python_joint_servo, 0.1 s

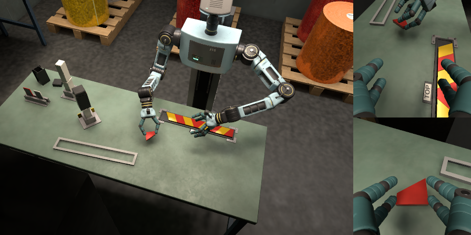R joints 2 10 -2 114 -149 65 -112, 552 -170 78, 71 39 -59, 48 -87 1, 44, tips 19 -30 131, 19 30 131, -19 33 131, -19 -34 132. L joints 63 58 -78 112 -75 39 -131, 464 59 129, 17 -78 -60, -98 -21 0, 90, tips 19 53 131, 19 -53 131, -19 -53 131, -19 53 131. Torso joints 640. Base. Camera 1286 153 1297, -58 -14 -80, -30 95 5
right.servo_j([0.041, 0.182, -0.036, 1.995, -2.599, 1.135, -1.959])
right.gripper.move(0.044)
right.move_thumb(0.019, -0.030, 0.131)
right.move_index(0.019, 0.030, 0.131)
right.move_middle(-0.019, 0.033, 0.131)
right.move_ring(-0.019, -0.034, 0.132)
left.servo_j([1.099, 1.021, -1.361, 1.957, -1.312, 0.683, -2.289])
left.gripper.move(0.090)
left.move_thumb(0.019, 0.053, 0.131)
left.move_index(0.019, -0.053, 0.131)
left.move_middle(-0.019, -0.053, 0.131)
left.move_ring(-0.019, 0.053, 0.131)
torso.move(0.640)
base.move(0.000, 0.000, 0.000)

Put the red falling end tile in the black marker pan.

right.servo_j([0.014, 0.258, -0.048, 2.046, -2.391, 1.200, -2.085])
right.move_middle(-0.019, 0.022, 0.129)
right.move_ring(-0.019, -0.022, 0.130)
left.servo_j([1.111, 0.933, -1.347, 1.768, -1.342, 0.638, -2.236])
